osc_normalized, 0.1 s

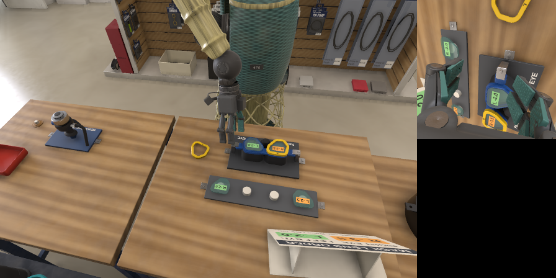R 630 -104 118, 38 8 -92, -88 35 -33, 84. Camera 1202 -103 758, -65 -10 -76, -8 100 -6

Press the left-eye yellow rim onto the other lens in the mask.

[-0.017, -0.147, -0.038, -0.020, 0.082, -0.047, -0.50]
